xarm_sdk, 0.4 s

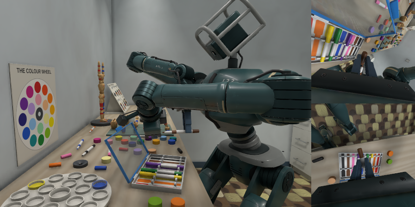R 281 34 147, 11 28 -95, 36 88 30, 11. L 397 2 143, -43 -59 -68, -25 -65 72, 14. Base. Camera 720 593 331, -48 -87 -13, -87 48 1
right.set_servo_cartesian([280.6, 34.5, 146.8, 162.4, -0.4, 157.8])
right.set_gripper_position(85)
left.set_servo_cartesian([396.9, 1.8, 142.9, 133.4, 7.6, -28.8])
left.set_gripper_position(104)
base.move(0.0, 0.0, 0.0)

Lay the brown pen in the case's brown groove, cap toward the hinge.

right.set_servo_cartesian([288.5, 30.9, 146.9, 162.4, -0.4, 157.8])
right.set_gripper_position(0)
left.set_servo_cartesian([387.3, -1.7, 144.3, 133.3, 7.8, -28.8])
left.set_gripper_position(2)
base.move(-0.1, 0.1, 0.0)
